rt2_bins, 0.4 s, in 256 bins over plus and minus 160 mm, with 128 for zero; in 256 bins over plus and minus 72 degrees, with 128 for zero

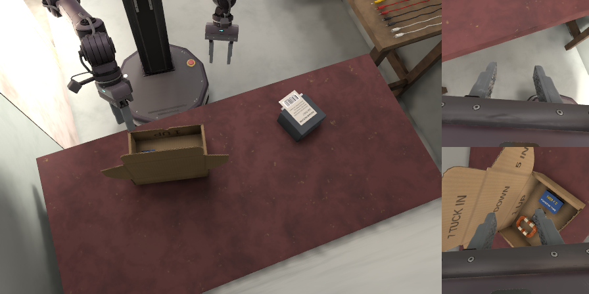R 613 -116 1086, 60 4 -80, -70 -46 -55, 53. L 367 221 919, 59 -19 -79, -31 -95 0, 51. Base. Camera 1054 10 1975, -33 12 -94, 25 97 3

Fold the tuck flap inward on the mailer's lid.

0 175 165 169 149 129 86 125 128 128 128 128 128 128 138 128 128 128
